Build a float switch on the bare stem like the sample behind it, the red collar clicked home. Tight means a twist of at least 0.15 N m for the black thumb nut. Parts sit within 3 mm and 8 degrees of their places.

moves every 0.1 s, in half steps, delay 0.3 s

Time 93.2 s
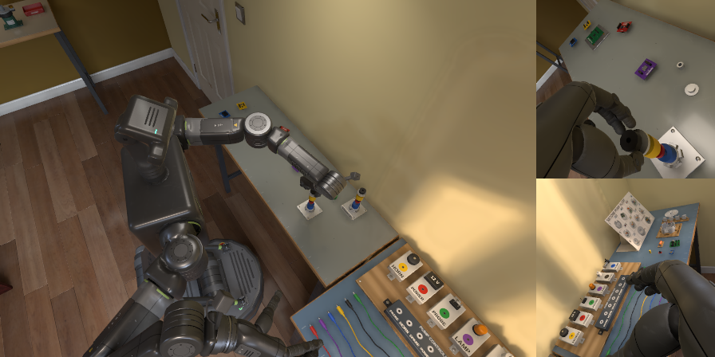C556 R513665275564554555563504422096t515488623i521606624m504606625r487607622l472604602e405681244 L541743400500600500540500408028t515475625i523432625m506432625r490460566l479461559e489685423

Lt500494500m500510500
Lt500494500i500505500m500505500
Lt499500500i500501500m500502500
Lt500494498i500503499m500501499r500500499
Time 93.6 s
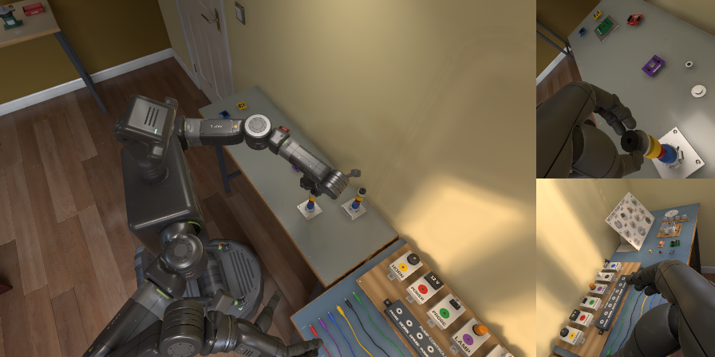C556 R513665275564554555563504422096t515488623i521606624m504606625r487607622l472604602e405681244 L541743400500600500544500410025t515474625i523433626m506433625r490460566l478461559e489685421

Lt501488496i499505498m500504498r500500497l501499498
Lt501484495i499507498m500506497
Lt501489497i499505498m500505498r500500497l501500497
L500500504500518500500t501491498r500500497l500500498
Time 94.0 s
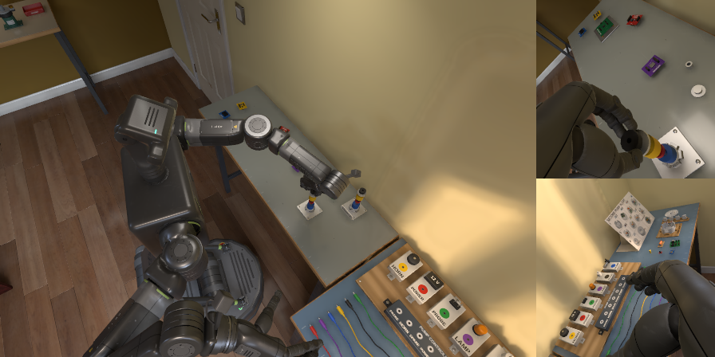C556 R513665275564554555563504422096t515488623i521606624m504606625r487607622l472604602e405681244 L541743400500600500543500410019t515471625i524436626m506437625r490460566l478461559e489685421

L501500504500560500500r500500497l500500498
L501500504500600500500r500500497l500500498e494488573
L499500503498618501500e487496593
L501500502497622499500t500489497i499506499r500499497l500499498
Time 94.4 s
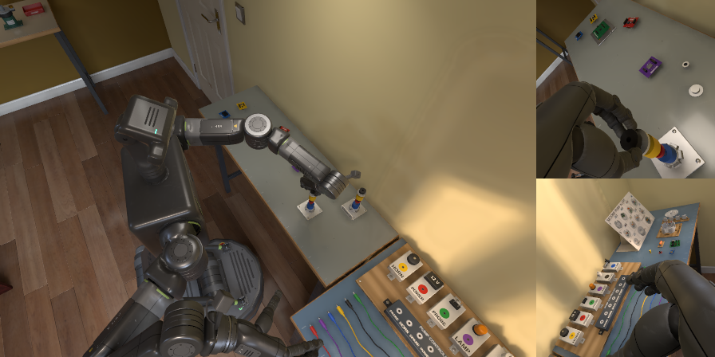C556 R513665275564554555563504422096t515488623i521606624m504606625r487607622l472604602e405681244 L541743400500600500536500407018t516470624i524436625m506437625r490460562l479460556e489685422

L501500502499622498500t500487496l500499498
L501500502500622500500t500486496i499507498m500505498l500499498e468494599
L500500500500620500500r500499499l500499498
L500500500500620500500i499508498m500506498e453498598
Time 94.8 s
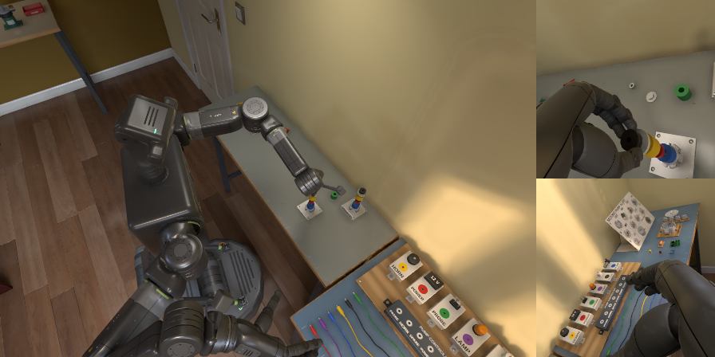C556 R513665275564554555563504422096t515488623i521606624m504606625r487607622l472604602e404681244 L541743400500600499458499409018t516470624i524436625m506438625r490460558l479460553e487682439

L501500502498622501500r499499499
L501500502498618501500e454498574
L499502503498604501500
L499500503498594501500t499486496r500499499
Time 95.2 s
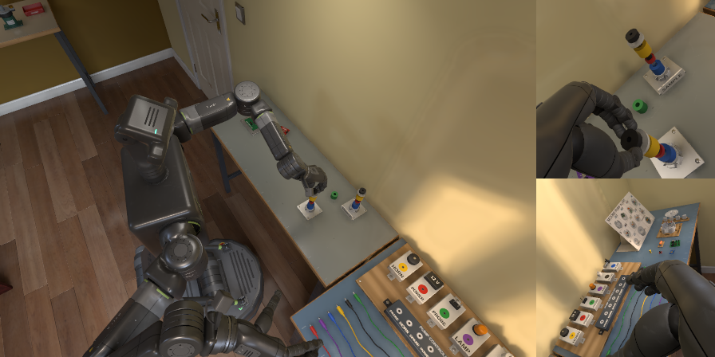C556 R513664275564553555563504422096t515488623i521606624m504606625r487607622l472604602e405682244 L541743400500600500405500470018t516470624i524436625m506438625r490459557l478458551e479681458

L501500502498586501500
L503500503497580499500
L503500503497576499500
L503500503500580500500t499490497i499505498m500504498r500499500
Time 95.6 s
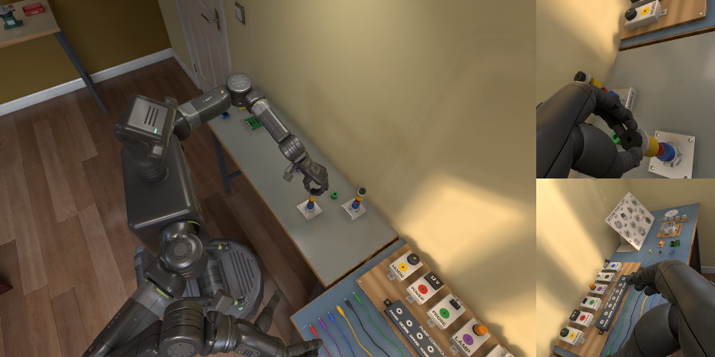C556 R513665275564554555563504422096t515488623i521606624m504606625r487607622l472604602e405682244 L541743400499600500408499539017t516470624i524437625m506438625r490458556l478458551e471681470

L501500502500584500500e515568477
L500500500499590498500e522590459
L498500501497570499500t500491498i499505499
L499500503497538499500t500490498
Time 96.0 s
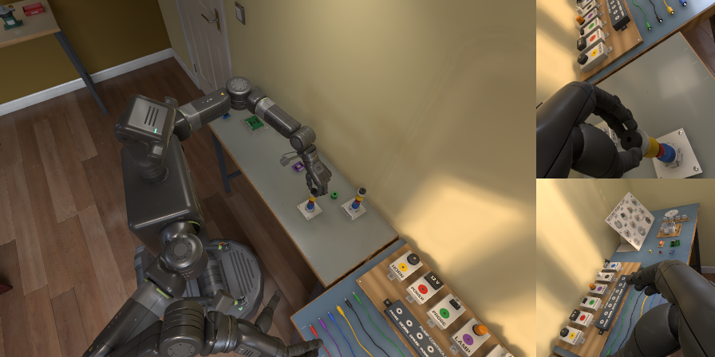C556 R513665275564554555563504422096t515488623i521606624m504606625r487607622l472604602e405682244 L541743400500600500441500581018t516470624i524437625m506438625r490457556l478458551e470686472

hold
Lm500504499
hold
Lt500493498i499504499m500503499
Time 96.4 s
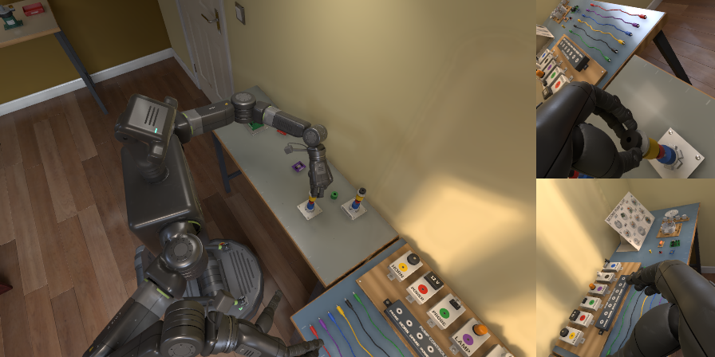C556 R513665275564554555563504422096t515488623i521606624m504606625r487607622l472604602e405681244 L541743400500600499476501597018t515470624i524436625m506437625r490457556l478458551e473698466

L501500502503496501500t500498500i500501500m500501500
L501500502503484501500t500501500i500499500m500500499
L501500502500456500500t500501500i500499500m500499500
L501500504500428500500t500502500i500498500m500498500
